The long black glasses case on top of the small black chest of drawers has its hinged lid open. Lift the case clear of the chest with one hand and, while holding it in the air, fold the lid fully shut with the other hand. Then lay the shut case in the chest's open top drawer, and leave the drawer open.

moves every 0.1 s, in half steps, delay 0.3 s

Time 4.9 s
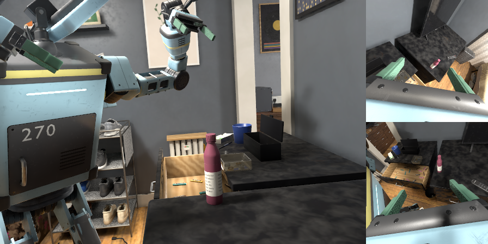C509 R434489407571561536546500411110e370511339 L520465494541559430420485441110e495498574

hold
L504506501500496500500
L512514502502488500500
L520524501502480500500
L526532500502474500500
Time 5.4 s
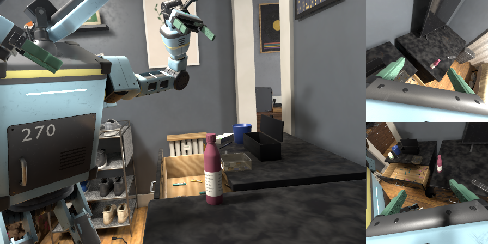C509 R434489407571561536546500411110e370511339 L520465494541559430420485441110e495498574

L532540501504470503500
L536544503504466503500
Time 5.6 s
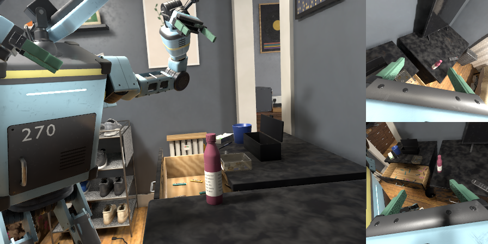C509 R434489407571561536546500411110e370511339 L522467494545559433424486437110e495499574

L536548503504464501500
L536548503504462501500
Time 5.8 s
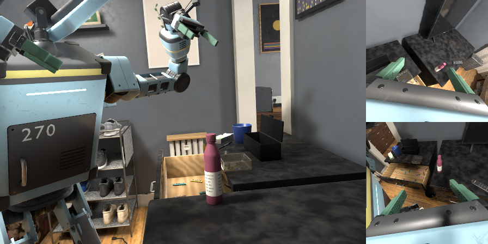C509 R434489407571561536546500411110e370511339 L525471494551560438431486429110e496500573

L536548503504462503500
L534546503504464503500
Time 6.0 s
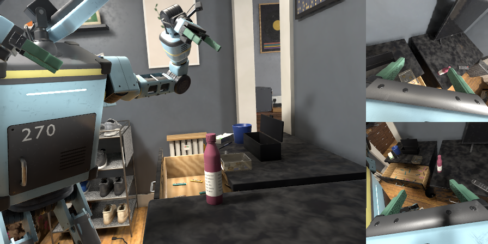C509 R434489407571561536546500411110e370511339 L529476495558561446441486421110e496502573

L534546503504464503500
L534548505503464505500
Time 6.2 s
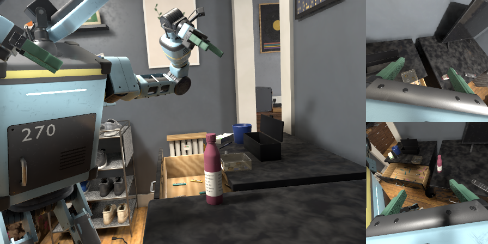C509 R434489407571561536546500411110e370511339 L533481495565562456453487413110e497503572

L534548505503462505500
L532548503503462505500
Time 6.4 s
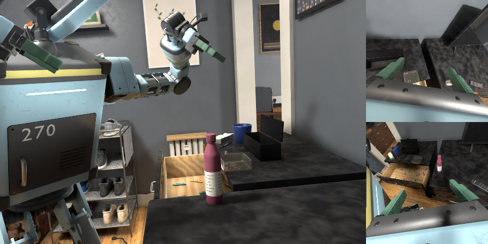C509 R434489407571561536546500411110e370511339 L536485495568563464462488408110e496502572

L532546503504464503500
L532546503501464504500
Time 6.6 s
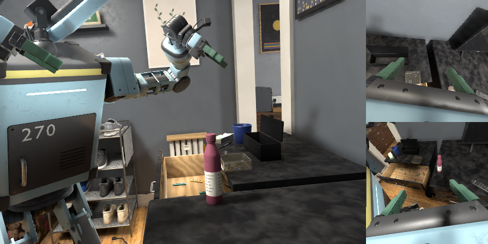C509 R434489407571561536546500411110e370511339 L540491496572565477479489403110e496500573

L532548505501464504500
L530548503501464504500
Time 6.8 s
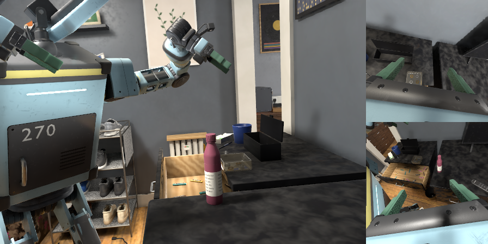C509 R434489407571561536546500411110e370511339 L544497497574566489494490401110e496494573

L530548503501464504500
L528548502501464506500
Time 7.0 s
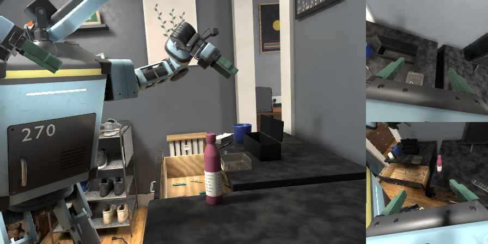C509 R434489407571561536546500411110e370511339 L547502497574568499507491401110e495487572

L528548502501464506500
L528548502499464504500
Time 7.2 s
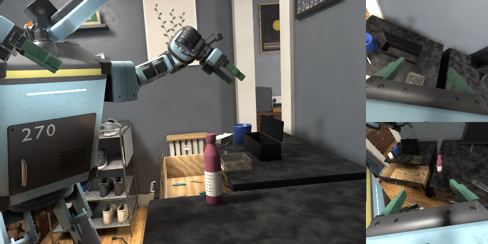C509 R434489407571561536546500411110e370511339 L551507498572568510521492403110e495479568

L528548502499464504500
L528548504499462506500
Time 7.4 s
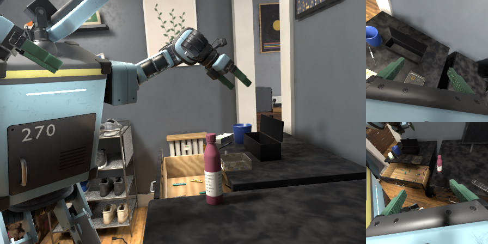C509 R434489407571561536546500411110e370511339 L554512498569570520535493406110e497473563

L528548502499462506500
L528548502499464506500
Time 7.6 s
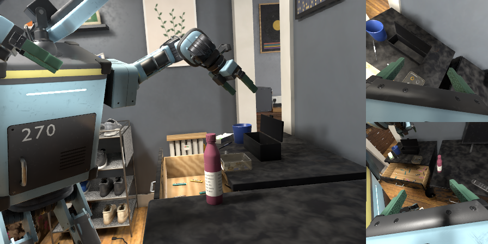C509 R434489407571561536546500411110e370511339 L557517499565571529547493412110e499468557

L526548502499464504500e529510444
L526548502497464504500
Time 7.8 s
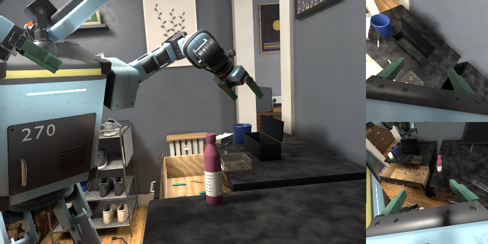C509 R434489407571561536546500411110e370511339 L560522499558572538560494420110e502466550

L526550502497464504500
L526548500497464504500
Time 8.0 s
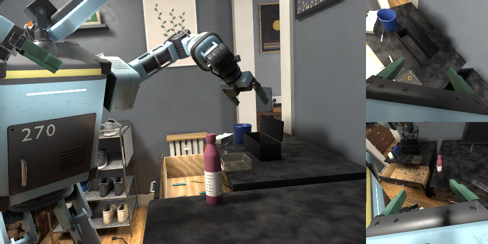C509 R434489406571561536546500411110e370511339 L563527499551573545570495429110e505465544

L524548500497462506500
L524546500497464504500
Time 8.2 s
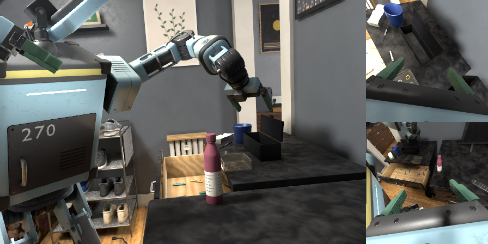C509 R434489407571561536546500411110e370511339 L565531499545574550577496437110e508467538

L526548500497464504500
L526550500497464504500
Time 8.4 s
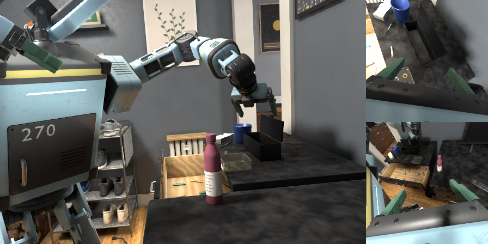C509 R434489407571561536546500411110e370511339 L568536500537575555585496448110e511469531

L525546498497464504500
L525544498496464501500
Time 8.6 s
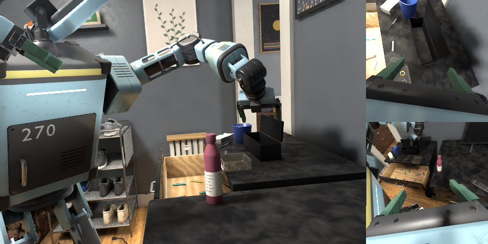C509 R434489407571561536546500411110e370511339 L571542499526576560593497463110e513472525

L523542497496468501500
L518536499498474502500
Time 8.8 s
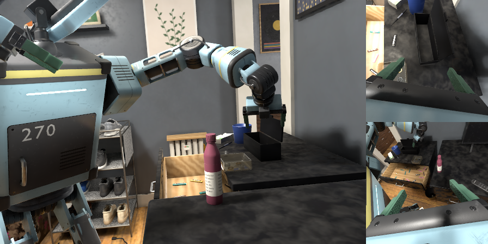C509 R434489407571561536546500411110e370511339 L574548499516577562597499477110e515476519

L514528498498478502500
L512520500498484502500
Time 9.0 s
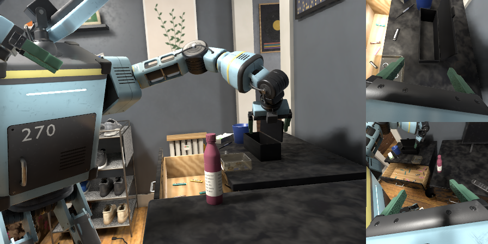C509 R434489406571561536546500411110e370511339 L576551499509578562599499487110e517482512

L506512499500492500500
hold
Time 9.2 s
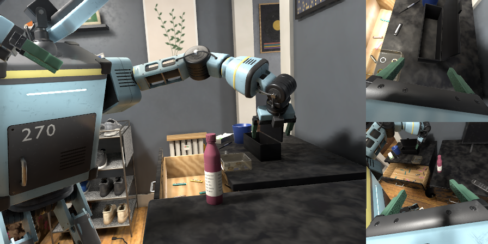C509 R434489407571561536546500411110e370511339 L578555499502578562600500497110e518487507

hold
L502502502500500500500
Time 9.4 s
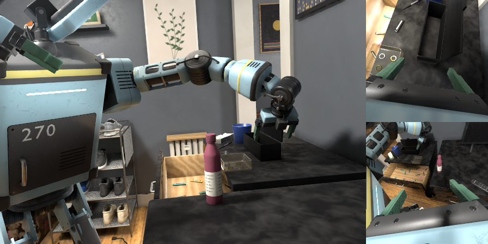C509 R434489406571561536546500411110e370511339 L579557499497579561600500504110e518492504

L504518511502500500500
L505536519504500501500
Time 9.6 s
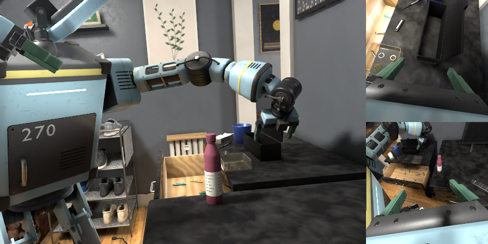C509 R434489407571561536546500411110e370511339 L580558498497579562600500505110e518493503

L504550529508500501500
L503556535510500500500
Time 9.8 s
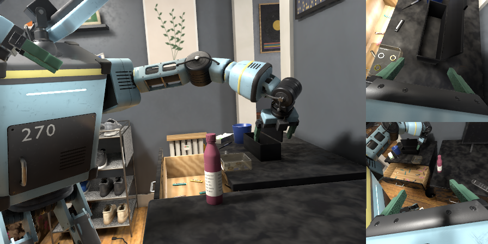C509 R434489407571560536546500411110e370511339 L580559499497579562600500505110e518493503

L500552538510500500500
L499542536510500500500
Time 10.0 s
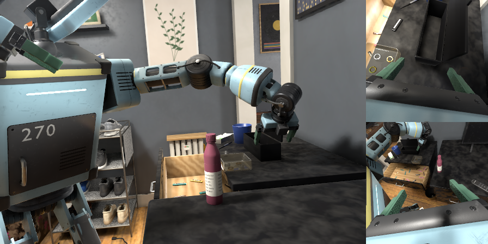C509 R434489407571560536546500411110e370511339 L580562501497578563600500505110e519495502

L499536534508500499500
L497532534506500501500
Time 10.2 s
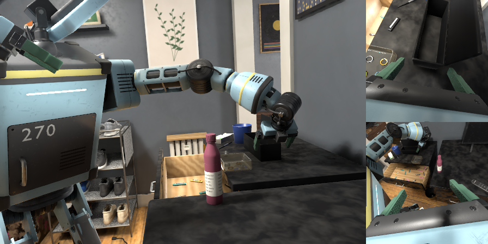C509 R434489407571561536546500411110e370511339 L581568504496575566600500505110e519500502

L497524530506498501500
L499518522
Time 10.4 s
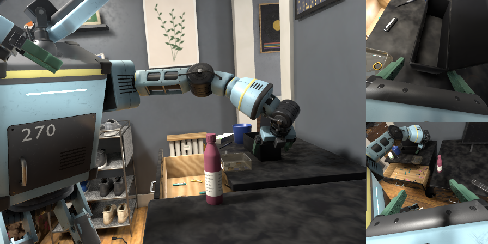C509 R434489407571561536546500411110e370511339 L580574509496572569600500505110e519503502

L500510512502500500500
hold
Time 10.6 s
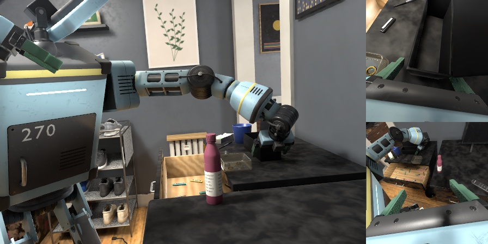C509 R434489407571560536546500411110e370511339 L580577513496571571600500506110e519505503

hold
hold
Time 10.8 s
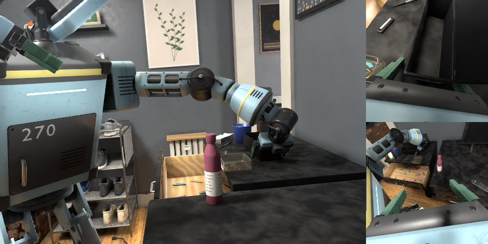C509 R434489407571561536546500411110e370511339 L580578515495570572600500506110e519507504

L500500500500500500460
L500500500500500500460
L500500500500500500460
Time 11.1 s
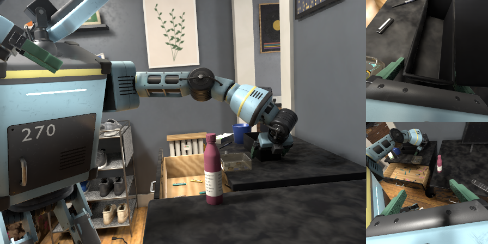C509 R434489407571560536546500411110e370511339 L580579515495570572600500506110e519507504

L500500500500500500460
L500500500500500500490
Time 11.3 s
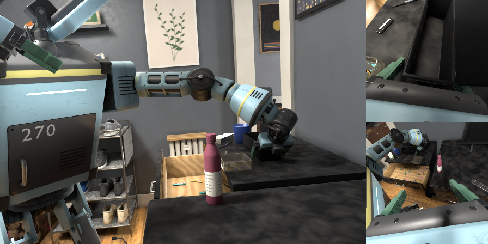C509 R434489407571560536546500411110e370511339 L580579515495570572600500506101e519507504

L500500500500500500490
L500492500500500500490
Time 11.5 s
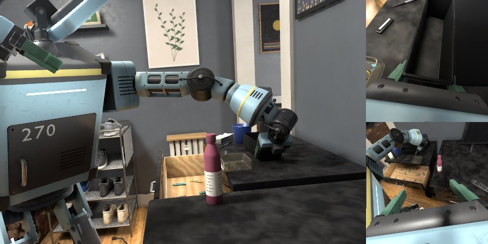C509 R434489407571560536546500411110e370511339 L580579515496570572600500506080e519507504

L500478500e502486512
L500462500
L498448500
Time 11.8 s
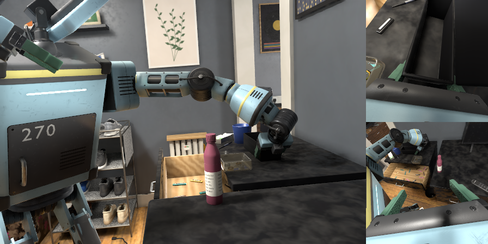C509 R434489407571560536546500411110e370511339 L580579515496570572600500506080e519507504

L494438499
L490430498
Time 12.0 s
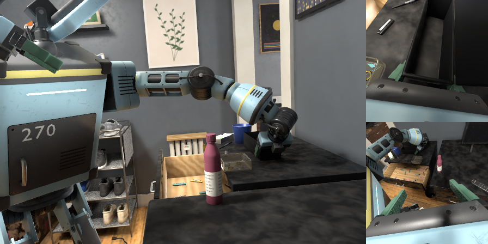C509 R435489407571561536546500411110e370511339 L580577515496570571600500506080e519505505

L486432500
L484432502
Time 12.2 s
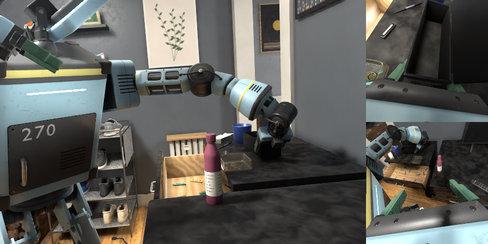C509 R435489407571561536546500411110e370511339 L580573515496570571600500506080e520501507

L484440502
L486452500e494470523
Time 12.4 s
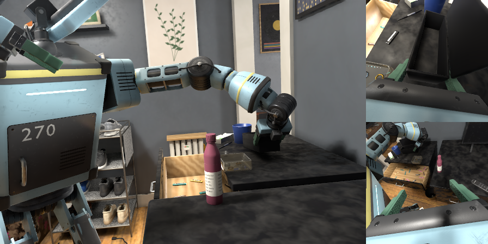C509 R435489406571560536546500411110e370511339 L579564515496570572600500506080e519495509

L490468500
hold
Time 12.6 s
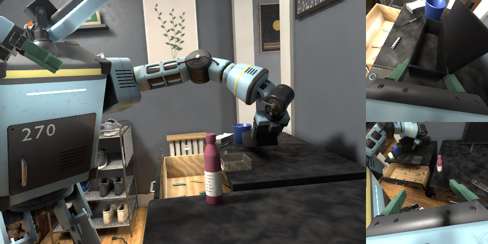C509 R434489407571560536546500411110e370511339 L577557515496570572600500506081e519489512

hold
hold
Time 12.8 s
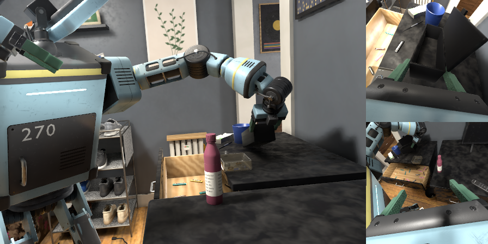C509 R434489407571560536546500411110e370511339 L576553515496570572600500506081e518485515

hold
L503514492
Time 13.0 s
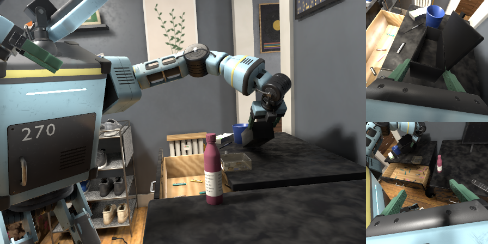C509 R434489407571560536546500411110e370511339 L575550515495570572600500506081e518484516

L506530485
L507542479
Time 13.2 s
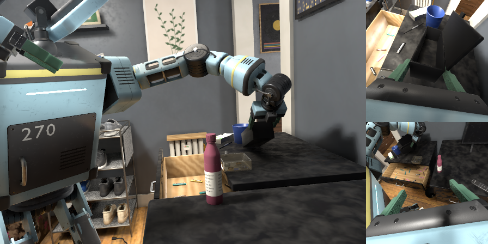C509 R435489407571561536546500411110e370511339 L575550515495569572600501506080e518485516

L507546479
L507546481
